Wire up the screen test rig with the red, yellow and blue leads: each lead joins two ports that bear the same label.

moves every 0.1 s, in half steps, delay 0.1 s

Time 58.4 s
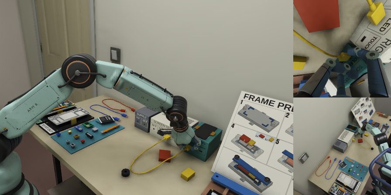C522 R552629433531588535557453567039t500528602i525511643m474511644e452541404

Ri497501502m503501502
Ri499501502
Rm501501501
Ri500500501
hold
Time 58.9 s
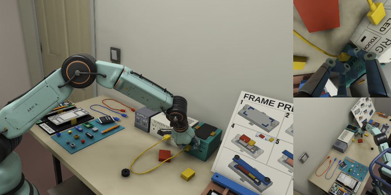C522 R552629433531588535557453567036t500528603i522512646m478512646e452541404

R498500498
R493500491
R487500482502498500500
R485502478
R485502480500498502500
R490500487500498502500
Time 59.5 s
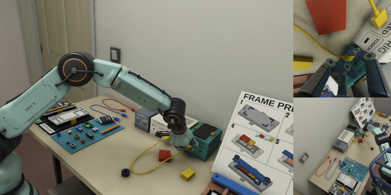C522 R549629429531588536557453567036t500528603i522512647m479512646e450539403

hold
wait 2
Ri494496501m506496501
hold
Ri494497501m506496501
Ri494497501m506497501
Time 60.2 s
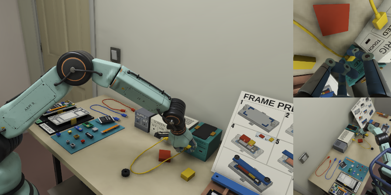C522 R548629428530588536557453568029t500528603i517510648m483509647e450539402

Ri493496500m507496500
Ri492495499m508496499
hold
hold
Ri495498497m505498498
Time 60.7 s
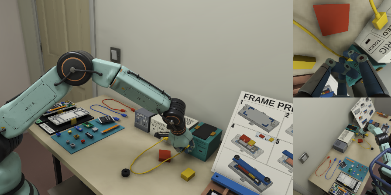C522 R549629428530588536557453568017t500528603i510505648m490505648e450539402

Ri493497496m507497497
Rt500500498i491496495m509496495
Rt500499497i489496494m511496494
R500500500i488496493m512496493
R503500504i487496493m513496493
R505500507
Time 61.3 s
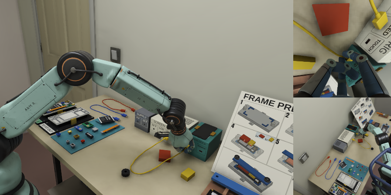C522 R549629429530588536557453568014t500527600i509504647m492504647e451539402

R507498509
R510500511t500501501i498503500m501503500
R510500513t500501502i496507501m502507501
R510500513t500501502i495511502m503512502
R512500514i495511502
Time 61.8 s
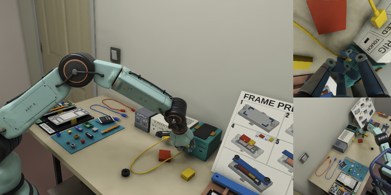C522 R550629430530588536557453568015t500528601i509500647m491500646e452540403

R513500516t500499498m503512502
R512502514i495511500
R510500513
hold
hold
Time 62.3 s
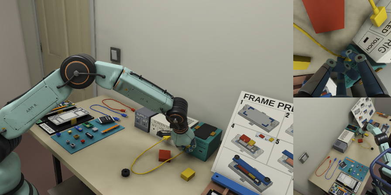C522 R551629431530589536557454568015t500527600i509500647m490500647e453541403

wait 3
R510498515
hold
R505498509
R500498502
R495498497
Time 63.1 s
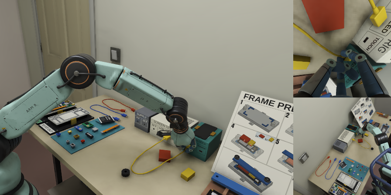C522 R551629431530589536557454568015t500527600i509500647m490500647e452541403

R493498495
R495498497i498500499m505501498
Ri496497497m508498496
Rt500501501i496495496m510496494
Ri494495495m513496493
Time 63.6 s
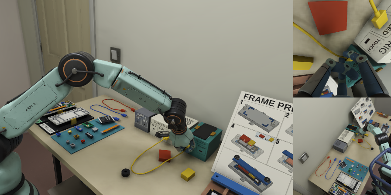C522 R550629430530588536557453568016t500527600i509505647m490505648e451539403

Rt500501502i493496495m515497492
Rt500500501i491497495m516498492
Rt500499499i506504500m499505499
Rt500499498m495506500
Ri506504500m495505500
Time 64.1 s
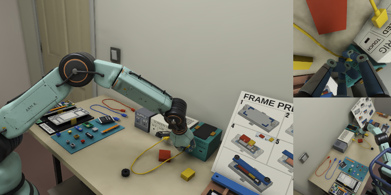C522 R550629429530588536557453568018t500528601i511505646m490505647e451540403

Rt500500499i506503499m494504499
Ri507504500m493502499
Rt500500501i508504501m492501499
Rm492503501
Rt500500502i503503501
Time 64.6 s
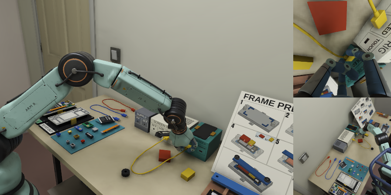C522 R550629430530588536557453568032t500528600i521510646m480509645e451539403

Rt500501502m498503501
hold
hold
R495486495m500501500
R486470490
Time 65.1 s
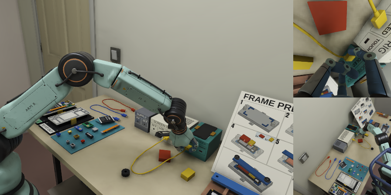C522 R549628429530588536557453568037t500529602i522512647m477513646e451539403

R465458497500506500500
R446454514498514500500
R425462542498524502500
R412476562498530502500
R406484573499532504500
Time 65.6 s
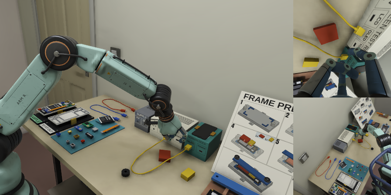C522 R533618436535589530567454558038t500529602i522513647m477513646e433525406

R407490577499534504500
R407492581499534504500
R409492581499534504500
R409492581499534504500
R411492580499534506500
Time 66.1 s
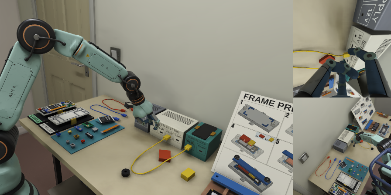C522 R507616457540590516583457534038t500529602i522513647m477513646e415517412

R413492580501536506500
R413494582501536504500
R416498586501536504500
R421502589501536506500
R427506592501536506500
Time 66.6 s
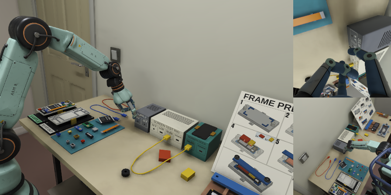C522 R484614480540592502592460505038t500529602i522513647m477513646e409517419

R430512596501536506500
R434518599501536506500
R442526596501534506500
R458536579501526506500
R473544561503518504500
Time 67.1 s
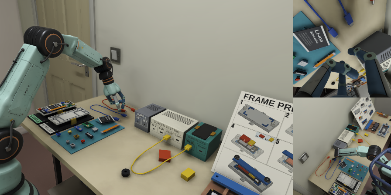C522 R467620505534593490590464476038t500529602i523513647m477513646e411528439

R487542532502510502500
R496536511
R500520502
hold
hold
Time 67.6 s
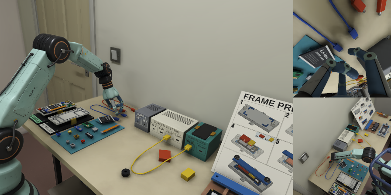C522 R465628509533594489589465472038t500529602i523513647m477513646e413532444

hold
hold
R500510498500496502500
R500522498500490502500
R498534498500486502500
R497538496500486502500
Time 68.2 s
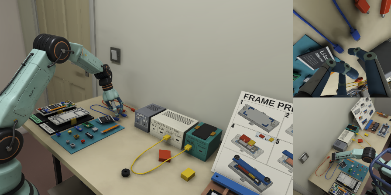C522 R465632509532594492591466477038t500529602i523513647m477513646e413533444

R499532496500492502500
R500524500
R500514500
hold
hold
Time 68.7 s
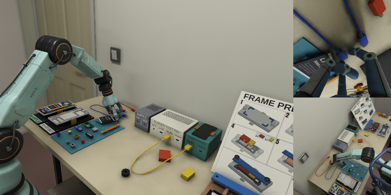C522 R465638509532594493592467481038t500529602i522513647m477513646e414534445

R505500507
R509500517
R511500521
R511500521
R511500521
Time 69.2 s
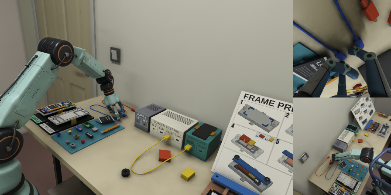C522 R467637513532595493592467481038t500529602i522513647m477513646e415537448

R511500517
R505500509
Ri501501499
hold
hold
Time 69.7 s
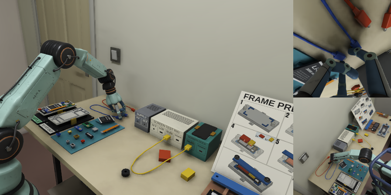C522 R468637515532595493592467481038t500529602i523513646m477513646e416538450

hold
R488502502499508492500
R477506506495518483500
R471506510495520479500
R477504512495518481500
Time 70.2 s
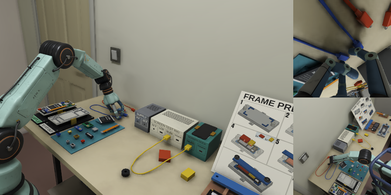C522 R465638516540591487586457472038t500529602i523513646m477513646e413540453

R487502506
R496500503497504496500
hold
R500502500500500500500
hold
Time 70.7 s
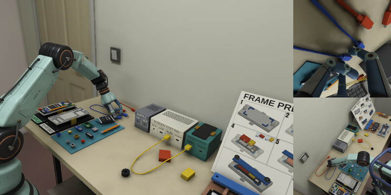C522 R463638517544588483582453469039t500529602i523513646m477513646e411542455

hold
Ri493496501m507496501
Ri490494498m512493496
Ri487492494m513492494
Ri487492493m513492493
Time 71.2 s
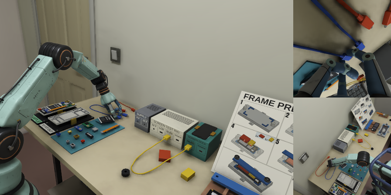C522 R463638517544588483582453469026t500529602i516508645m485508645e411542455

Ri486494493m513493493
Ri485497492m514496492
Ri485499493
Rm514498493
hold
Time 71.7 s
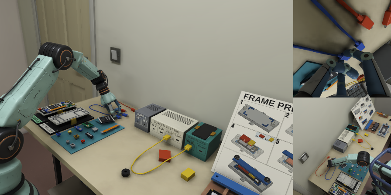C522 R463638517544588483582453469023t500529602i515505643m485505643e411542455

hold
R500484500497500492500
R504468499494500485500
R520450497493504479500
R539438492490506477500
R563430486491508479500
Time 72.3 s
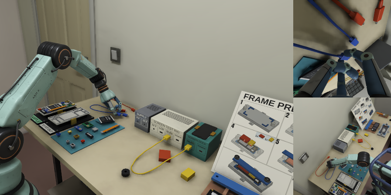C522 R466630516554581479576442470023t500529602i515505643m485505643e410541455

R580426484491512481500
R588428480491514483500
R592430480494514485500
R594432478494512487500
R591434472492512487500
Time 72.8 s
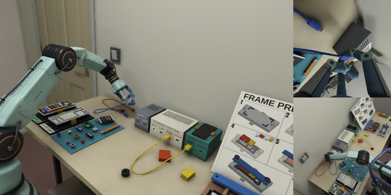C522 R489610511562571466562429466024t500529602i515505643m485505643e417545455

R591440462492512487500
R590446452494510489500
R586454438495508491500
R580460427495506491500
R574470416497502492500
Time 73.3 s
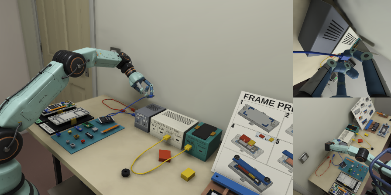C522 R514595497565562456552422465023t500529602i515505643m485505643e427547451

R567480409497500494500
R561484400
R555488398498500498500
R551492395
R546496392500498498500
